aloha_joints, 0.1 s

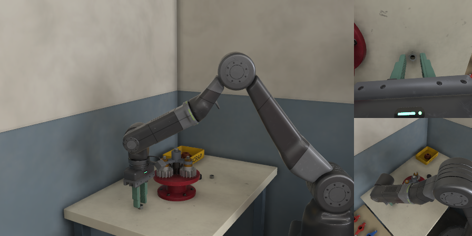R joints -15 47 71 0 62 23, 633 90 824, 0 0 -100, 13 99 0, 28. Torso joints 349. Base. Camera 103 1085 1347, 36 -91 -21, -93 -37 -1
[-0.271, 0.815, 1.239, -0.005, 1.084, 0.401, 0.26, 0.349, 0.000, 0.000, 0.000]

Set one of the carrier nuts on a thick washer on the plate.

[-0.271, 0.826, 1.247, -0.005, 1.063, 0.402, 0.26, 0.349, 0.000, 0.000, 0.000]
